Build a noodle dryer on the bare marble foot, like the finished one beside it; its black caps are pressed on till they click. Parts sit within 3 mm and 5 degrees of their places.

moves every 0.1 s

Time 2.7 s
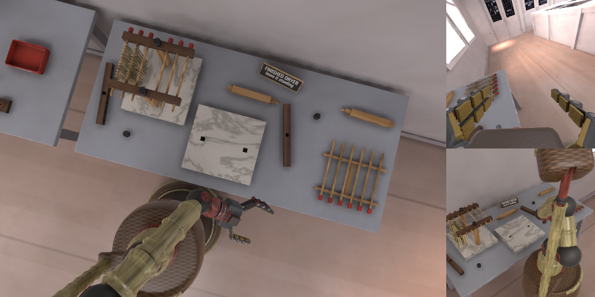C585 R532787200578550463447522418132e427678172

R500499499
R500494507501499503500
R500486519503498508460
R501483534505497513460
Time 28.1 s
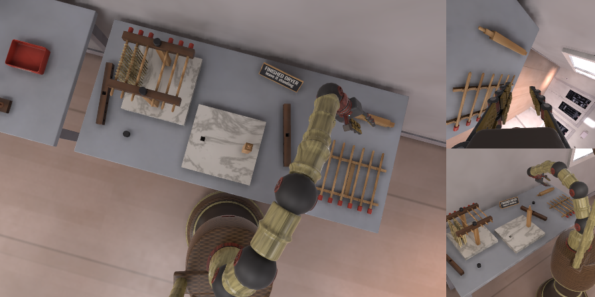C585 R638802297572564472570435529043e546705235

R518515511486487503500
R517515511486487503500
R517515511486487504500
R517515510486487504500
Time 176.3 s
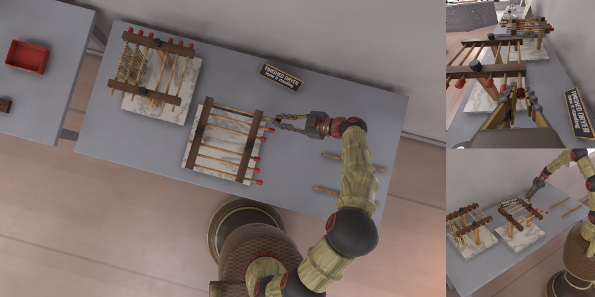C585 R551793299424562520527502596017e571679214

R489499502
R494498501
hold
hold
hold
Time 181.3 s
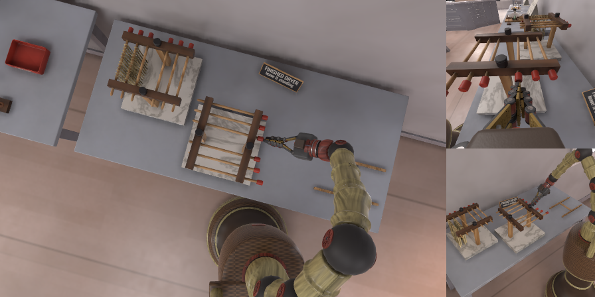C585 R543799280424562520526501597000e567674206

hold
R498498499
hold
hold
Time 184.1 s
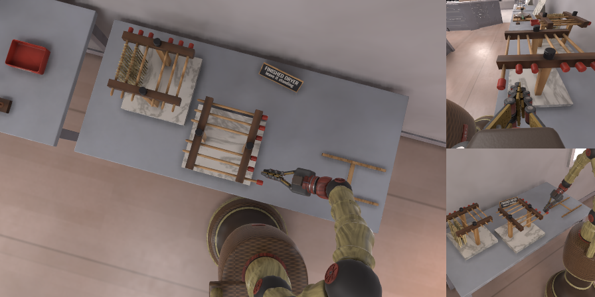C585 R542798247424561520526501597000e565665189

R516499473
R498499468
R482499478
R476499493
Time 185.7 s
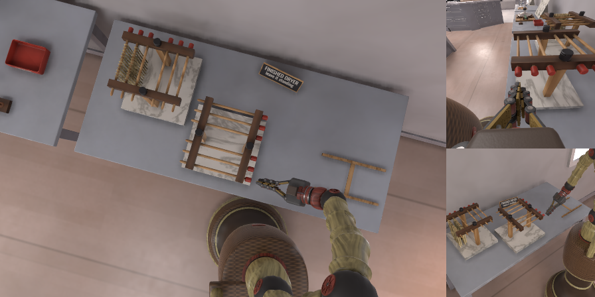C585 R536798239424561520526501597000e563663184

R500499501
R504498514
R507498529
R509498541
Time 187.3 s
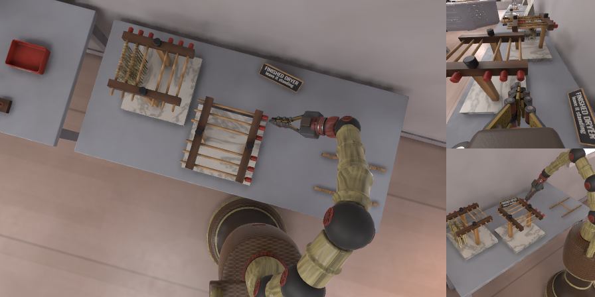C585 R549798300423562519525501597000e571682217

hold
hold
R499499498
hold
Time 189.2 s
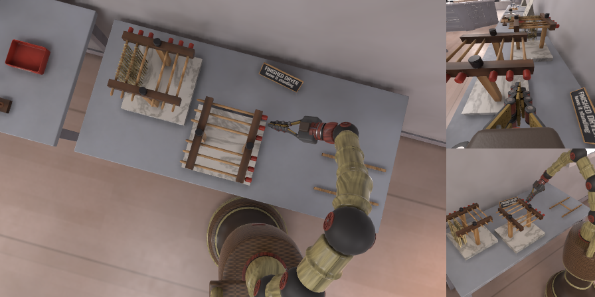C585 R547799294424561520526501596000e570679213

R489498487
R492499497
R496499499
R501499492
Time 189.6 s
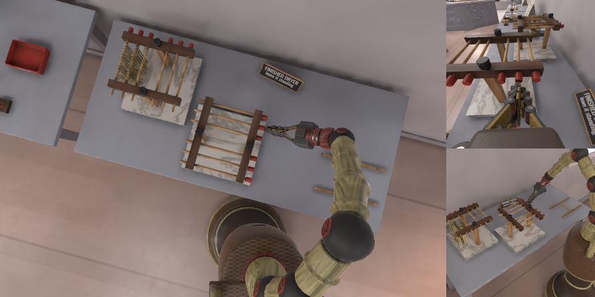C585 R544799291424562520526501596000e568678212

R502498484
R498498475
R492499472
R490499480
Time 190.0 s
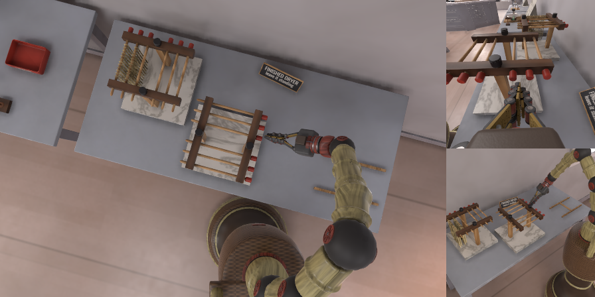C585 R544799282424561520526501596000e568674207

R491498492
hold
hold
hold
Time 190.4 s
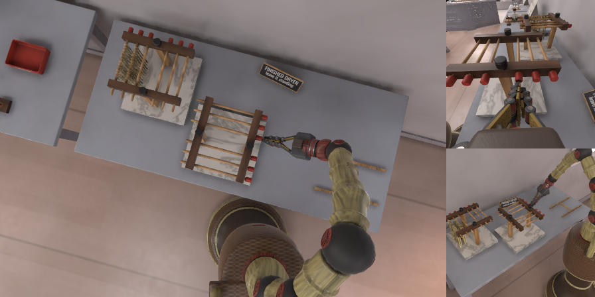C585 R542799281424562520526501596000e567674207

hold
hold
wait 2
R499498499
R499498499
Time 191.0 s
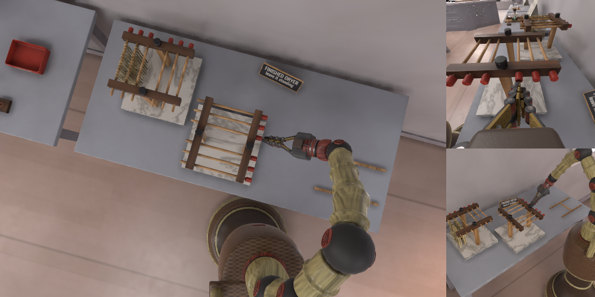C585 R542799280424561520526501596000e567674206

hold
hold
R501498487
R501498474
R496498460
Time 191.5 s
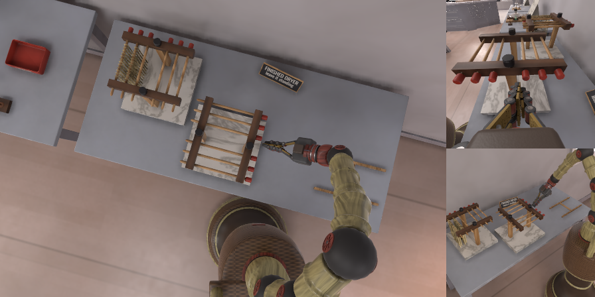C585 R542798274424561520526501596000e567672204

R490499455
R487499463
R487499476
R490499490
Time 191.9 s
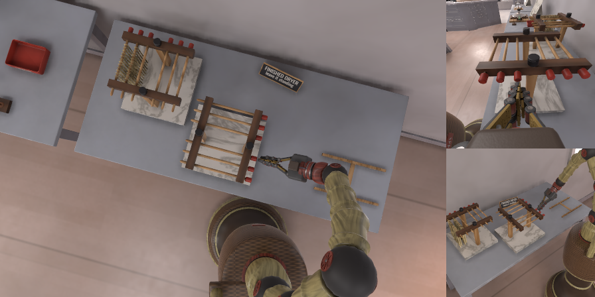C585 R537798261424561521527501596000e564668196

R495499496
R501499494
R504498486
R500498472
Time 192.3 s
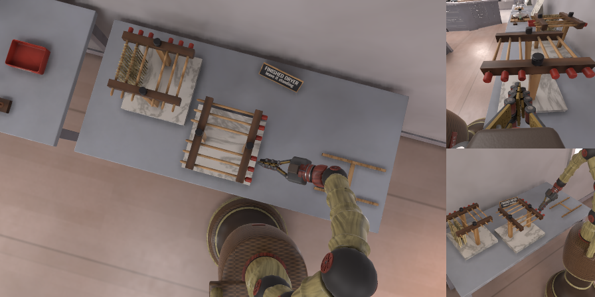C585 R538798257424561520526501596000e564667194

R493498460
R488499456
R487499462
R487499477
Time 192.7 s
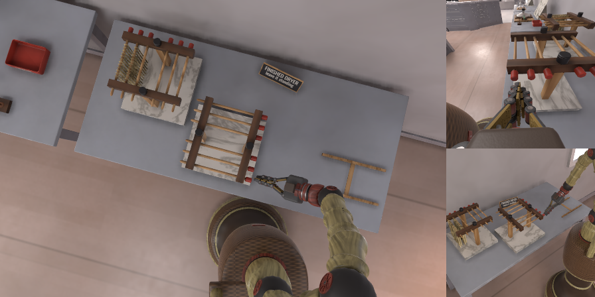C585 R533798241424561521527501596000e562663185

R490499491
hold
R501499499
R509498497
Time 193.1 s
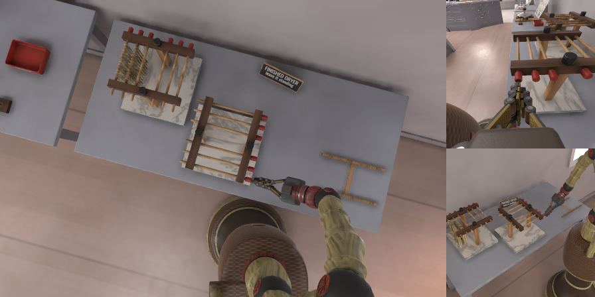C585 R532798240424561520526501596000e561663184

R515498494
R513498495
hold
hold
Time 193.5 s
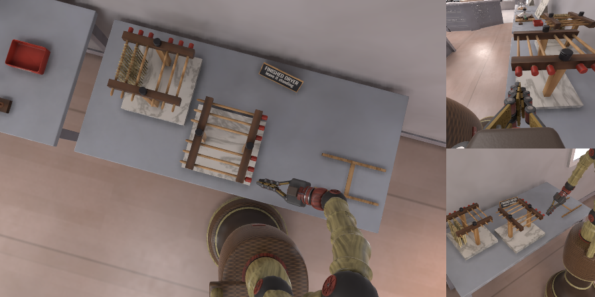C585 R536798239424561520526501596000e563663184

hold
hold
R508499497
R517499494500500500540
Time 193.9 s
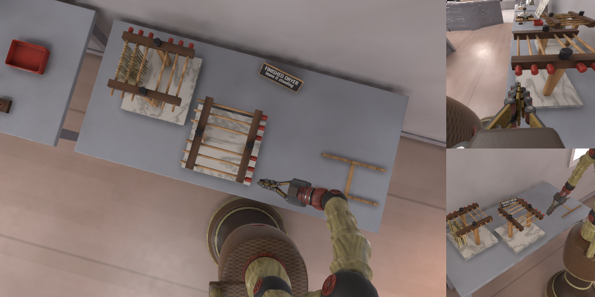C585 R538798238424561520526501596000e563663184

R525496492500500500540
R528492492500500500540
R530485491500499500540
R530480491500499500540
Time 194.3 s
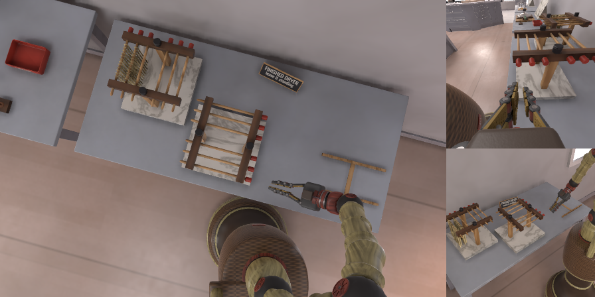C585 R550795235423561520526501597015e568662181

R528476491500500500540
R525476492500500500540
R518481494500500499540
R511488496499499499533
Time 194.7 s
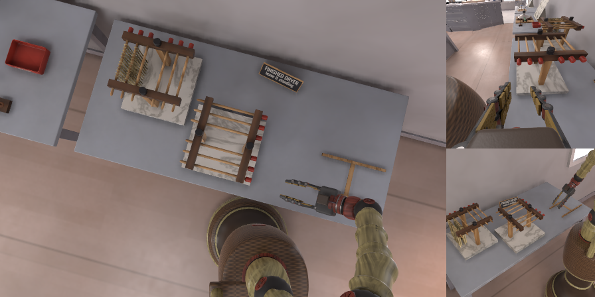C585 R559787233424561521526501596051e568660175

R505494498
R501497499
hold
hold
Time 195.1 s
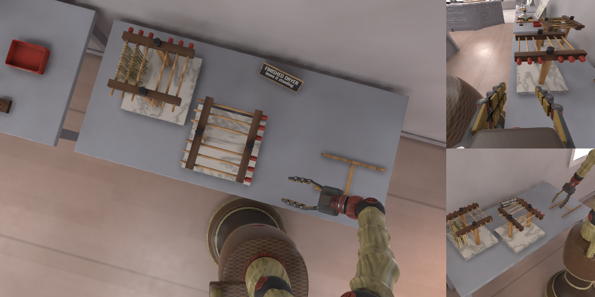C585 R560786233424562519526501597070e568659175

hold
hold
hold
hold
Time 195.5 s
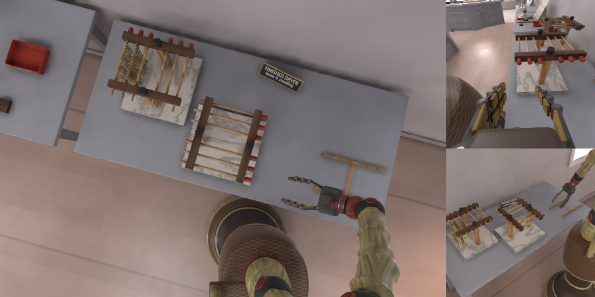C585 R560786233424562519526501597070e568659175

hold
hold
hold
hold
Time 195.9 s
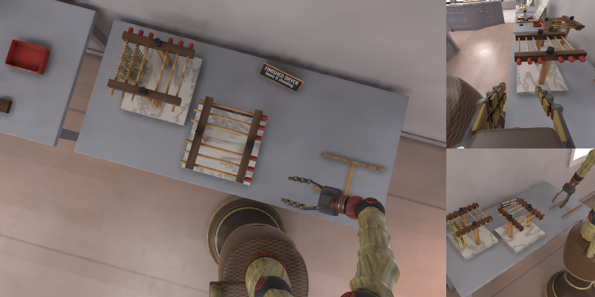C585 R560786233424562519526501597070e568659175

done
